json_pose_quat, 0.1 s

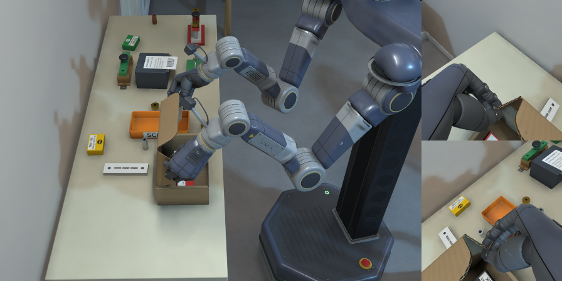R 589 -51 180, 56 41 -73, 31 -91 -27, 0, tips 16 37 124, 21 51 124, 4 52 125, -12 50 121, -28 49 110. L 643 172 181, 31 -61 -73, -69 -67 27, 0, tips 15 -36 125, 20 -50 125, 4 -52 124, -13 -51 121, -28 -49 109. Base. Camera 765 1081 1140, -18 -70 -69, -97 25 0
{"right": {"position": [0.589, -0.051, 0.180], "rotation": [0.183, -0.923, -0.105, -0.322], "gripper": 0.000, "thumb": [0.016, 0.037, 0.124], "index": [0.021, 0.051, 0.124], "middle": [0.004, 0.052, 0.125], "ring": [-0.012, 0.050, 0.121], "little": [-0.028, 0.049, 0.110]}, "left": {"position": [0.643, 0.172, 0.181], "rotation": [0.253, 0.873, -0.318, 0.271], "gripper": 0.000, "thumb": [0.015, -0.036, 0.125], "index": [0.020, -0.050, 0.125], "middle": [0.004, -0.052, 0.124], "ring": [-0.013, -0.051, 0.121], "little": [-0.028, -0.049, 0.109]}, "base": [0.000, 0.000, 0.000]}

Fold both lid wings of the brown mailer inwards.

{"right": {"position": [0.584, -0.042, 0.176], "rotation": [0.184, -0.914, -0.035, -0.360], "thumb": [0.016, 0.052, 0.119], "index": [0.021, 0.048, 0.123], "middle": [0.005, 0.047, 0.123], "ring": [-0.012, 0.048, 0.120], "little": [-0.028, 0.050, 0.110]}, "left": {"position": [0.635, 0.166, 0.175], "rotation": [0.264, 0.879, -0.248, 0.309], "thumb": [0.017, -0.052, 0.119], "index": [0.020, -0.042, 0.122], "middle": [0.004, -0.051, 0.124], "ring": [-0.012, -0.049, 0.121]}}
